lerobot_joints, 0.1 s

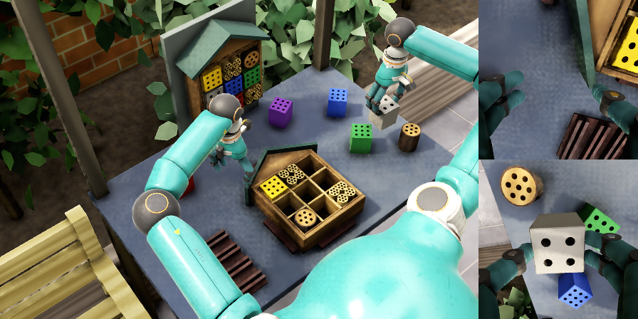R joints 101 109 -64 99 107 -96 -67, 440 -483 147, -1 0 -100, 11 99 0, 48, tips 0 -33 145, 12 33 146, -12 33 146. L joints 128 34 -81 75 -76 89 -98, 541 -39 109, 1 -4 -100, -97 -23 0, 71, tips 0 45 145, 12 -44 146, -12 -44 146. Torso joints 373. Base. Camera -215 451 1222, 54 -36 -76, -61 -79 -5
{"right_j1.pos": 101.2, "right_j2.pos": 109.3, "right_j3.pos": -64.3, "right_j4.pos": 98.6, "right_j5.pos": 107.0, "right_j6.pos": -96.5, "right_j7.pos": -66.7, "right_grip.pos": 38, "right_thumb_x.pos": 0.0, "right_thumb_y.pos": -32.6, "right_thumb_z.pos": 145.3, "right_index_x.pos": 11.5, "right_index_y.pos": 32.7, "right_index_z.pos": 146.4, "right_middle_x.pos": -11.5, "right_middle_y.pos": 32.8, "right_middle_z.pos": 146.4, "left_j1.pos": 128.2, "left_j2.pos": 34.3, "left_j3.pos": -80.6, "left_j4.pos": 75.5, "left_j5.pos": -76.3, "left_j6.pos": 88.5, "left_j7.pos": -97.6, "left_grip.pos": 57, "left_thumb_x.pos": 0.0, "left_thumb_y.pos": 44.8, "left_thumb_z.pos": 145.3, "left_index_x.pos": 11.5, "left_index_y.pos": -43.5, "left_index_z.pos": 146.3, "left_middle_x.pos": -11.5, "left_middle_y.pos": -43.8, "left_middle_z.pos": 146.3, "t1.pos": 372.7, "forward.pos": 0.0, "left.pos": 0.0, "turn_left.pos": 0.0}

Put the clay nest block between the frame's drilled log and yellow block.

{"right_j1.pos": 103.5, "right_j2.pos": 106.5, "right_j3.pos": -60.7, "right_j4.pos": 105.8, "right_j5.pos": 108.9, "right_j6.pos": -99.5, "right_j7.pos": -56.5, "right_grip.pos": 27, "right_thumb_x.pos": 0.0, "right_thumb_y.pos": -11.8, "right_thumb_z.pos": 139.3, "right_index_x.pos": 11.5, "right_index_y.pos": 17.0, "right_index_z.pos": 142.6, "right_middle_x.pos": -11.5, "right_middle_y.pos": 17.0, "right_middle_z.pos": 142.5, "left_j1.pos": 126.0, "left_j2.pos": 36.6, "left_j3.pos": -80.2, "left_j4.pos": 68.6, "left_j5.pos": -77.4, "left_j6.pos": 89.3, "left_j7.pos": -110.0, "left_grip.pos": 57, "left_thumb_x.pos": 0.0, "left_thumb_y.pos": 45.0, "left_thumb_z.pos": 145.3, "left_index_x.pos": 11.5, "left_index_y.pos": -43.9, "left_index_z.pos": 146.3, "left_middle_x.pos": -11.5, "left_middle_y.pos": -44.1, "left_middle_z.pos": 146.3, "t1.pos": 372.8, "forward.pos": 0.0, "left.pos": 0.0, "turn_left.pos": 0.0}
